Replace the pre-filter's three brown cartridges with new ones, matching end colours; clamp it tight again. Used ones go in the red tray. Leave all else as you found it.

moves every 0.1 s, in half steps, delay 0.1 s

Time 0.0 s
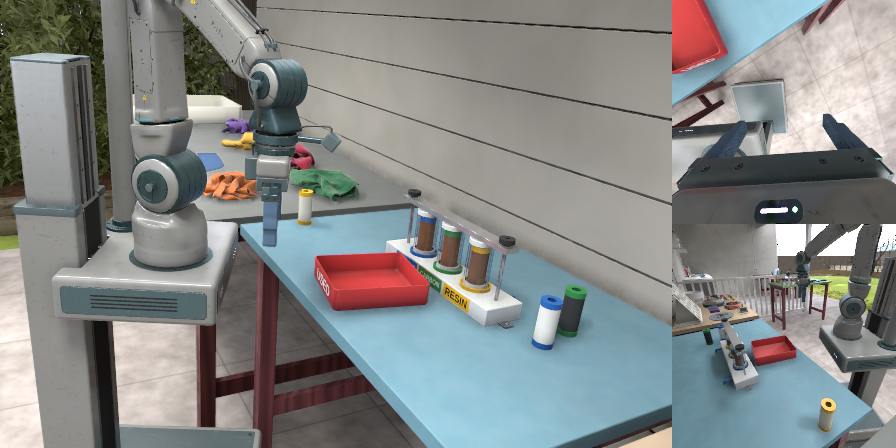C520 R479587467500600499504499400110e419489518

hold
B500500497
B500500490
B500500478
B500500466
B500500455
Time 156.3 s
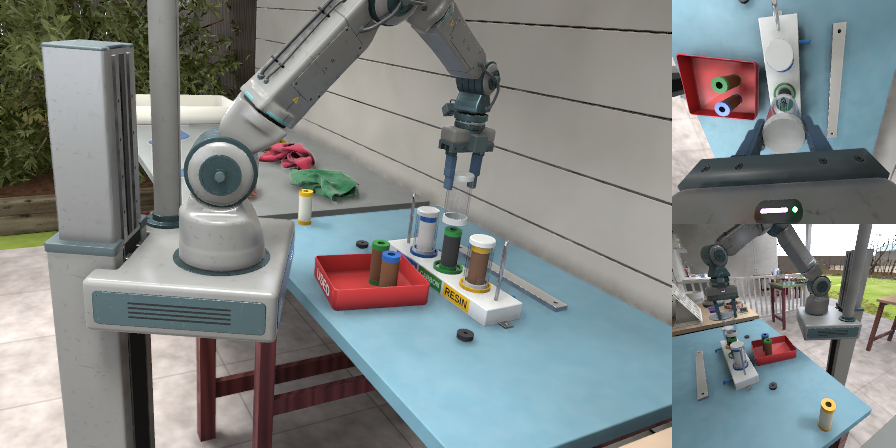C520 R573585548500600500590500544053e516491491

hold
R500500500
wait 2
R500512500
R502526501
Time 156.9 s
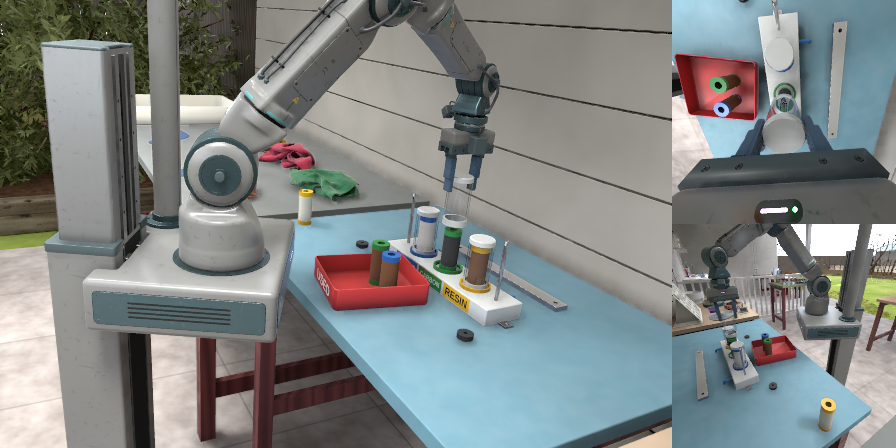C520 R573586548500600500590500544053e517491491

R502546501
R500558500
R498568499
R498568499
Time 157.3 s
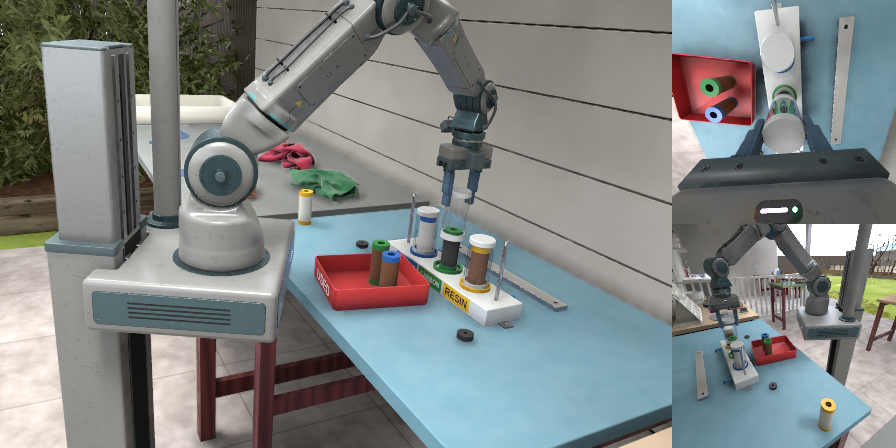C520 R573596548500600500590500544053e520494492

R500564500
R499558502
R500546500
R500532500
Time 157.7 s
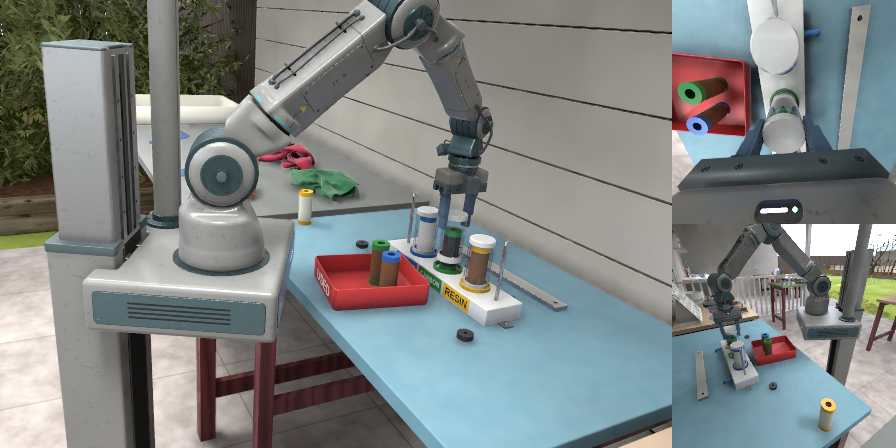C520 R573609548500600500590500544053e525499494

R500522500
R498518499
R500512500
R500504500
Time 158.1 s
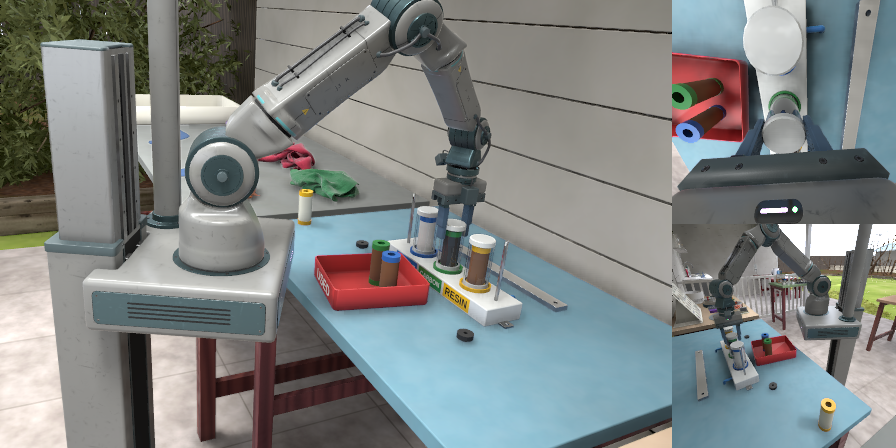C520 R573613548500600500590500544053e527501495

hold
hold
R500502500500500500517
hold
hold
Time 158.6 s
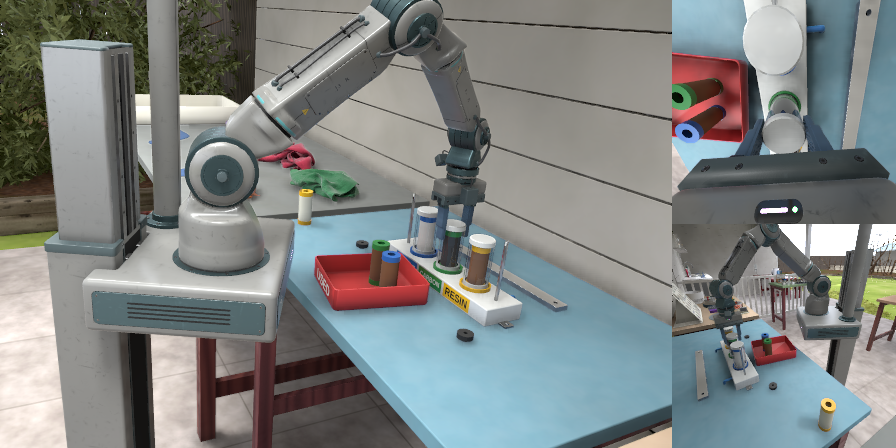C520 R573614548500600500590500544068e527501496

hold
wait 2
R500490500
R500476500
R501452498
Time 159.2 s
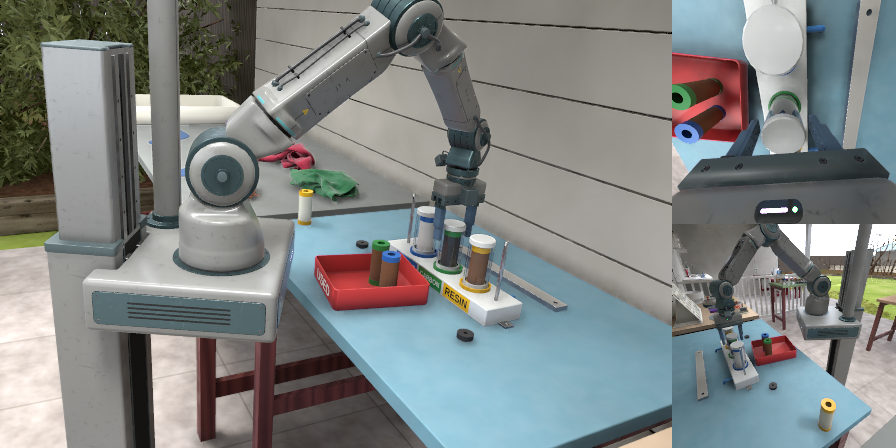C520 R573613548500600500590500544070e527501495

R502434497
R508428486
R515436468
R528458443
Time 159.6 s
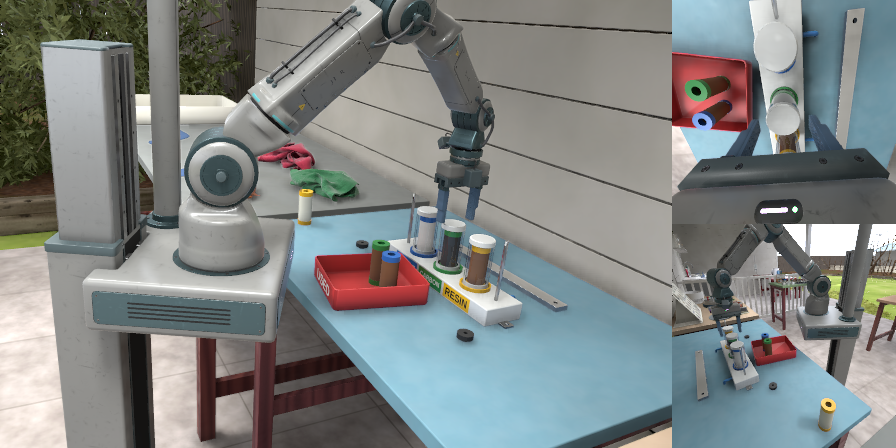C520 R574602547500600500590499544070e522496493

R538478423
R543502417
R540520424
R525544449
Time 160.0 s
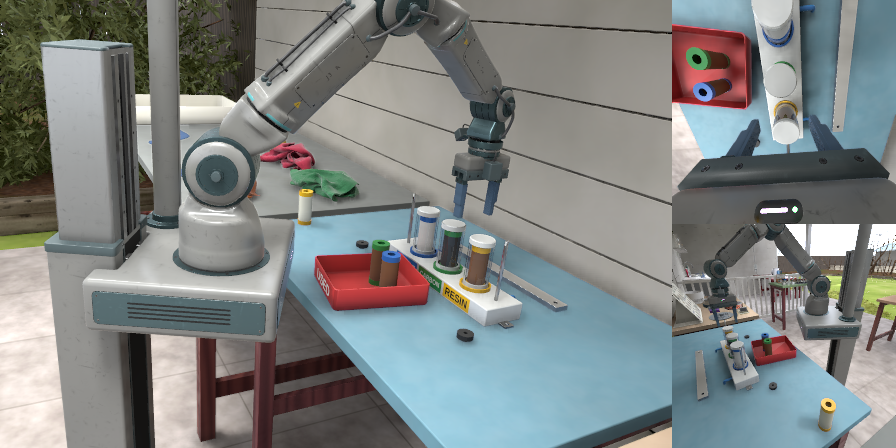C520 R580596534500600500590500544070e521494485

R512560472
R503564490
R502556497
R500542500
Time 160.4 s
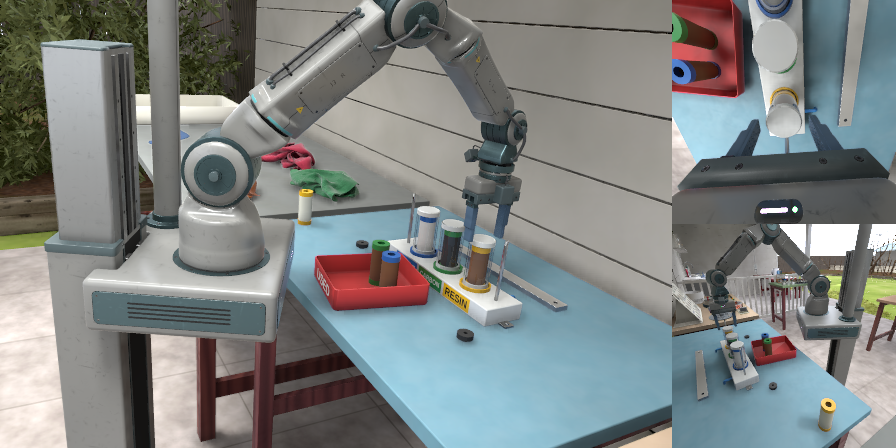C520 R584607526500600500590500544070e526499482

R499530502
R498516499
R500506500
hold
